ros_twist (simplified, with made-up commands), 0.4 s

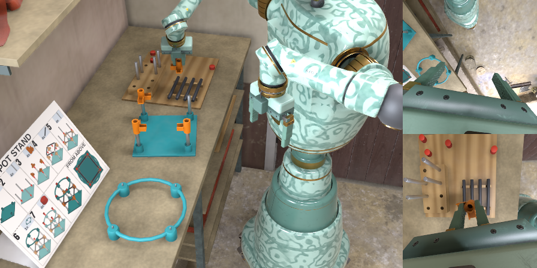R 313 -456 159, -13 -31 -94, -91 40 -1, 23. L 312 252 379, 0 0 -100, -23 97 0, 110. Base. Camera 807 1109 1228, -26 -71 -66, -93 37 -4

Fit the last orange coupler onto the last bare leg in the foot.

right_twist: {linear: {x: 0.053, y: 0.210, z: 0.054}, angular: {x: 0.00, y: 0.00, z: 0.05}}
right_gripper: {position: 0.000}
left_twist: {linear: {x: 0.000, y: 0.000, z: 0.000}, angular: {x: 0.00, y: 0.00, z: 0.00}}
left_gripper: {position: 0.110}
cmd_vel: {linear: {x: 0.000, y: 0.000}, angular: {z: 0.000}}
